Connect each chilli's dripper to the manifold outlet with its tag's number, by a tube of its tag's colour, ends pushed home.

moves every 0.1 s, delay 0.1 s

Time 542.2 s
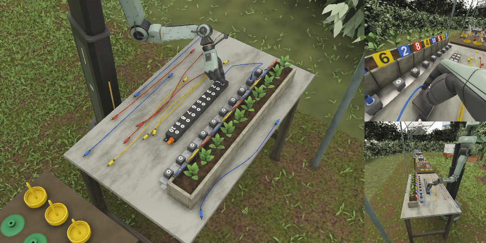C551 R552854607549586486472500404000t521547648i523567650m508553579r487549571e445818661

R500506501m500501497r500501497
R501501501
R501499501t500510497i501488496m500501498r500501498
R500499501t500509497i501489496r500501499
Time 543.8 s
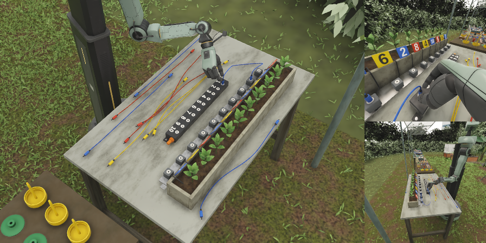C551 R546849610548587487472500404008t520537649i521576650m508552589r487549579e439819662

R483480520501488509500
R491487511503480516500
R494492506502477520500
R493494505500476520500
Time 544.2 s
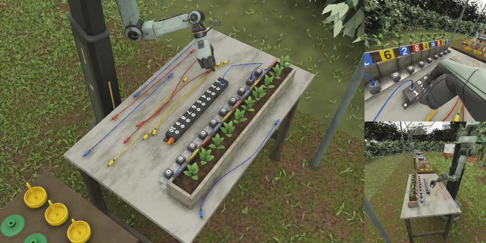C551 R539841618534594497493500400009t520536649i521576650m508552589r487549579e438819662

R495496504500484513500
R498498502
hold
hold
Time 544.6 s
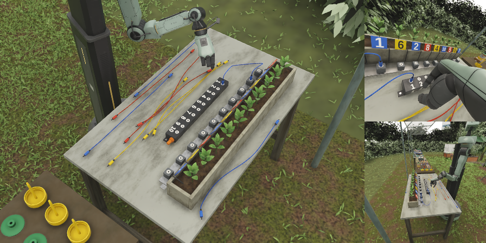C551 R537840620519598502512500401009t520536649i521576650m508552589r487549579e440819662

hold
hold
R501500501 B499500501
R502500502 B498500501
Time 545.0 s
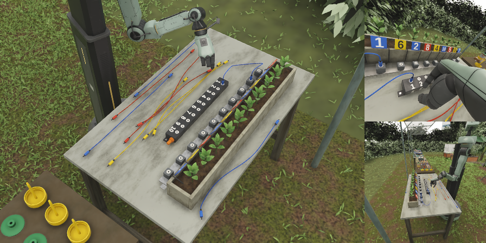C551 R537840620519598502512500401009t520536649i521576650m508552589r487549579e440819662

R503500502 B497500500
R503500502 B496500500
R504500502 B495500500
R505500503 B494500500
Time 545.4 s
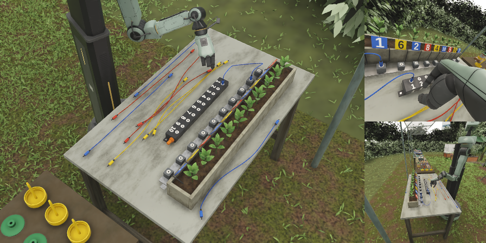C551 R537840620519598502512500401009t520536649i521576650m508552589r487549579e440818661

R505500504 B493500500
R506499505 B492500500
R507499505 B492500500
R508500505 B491500500
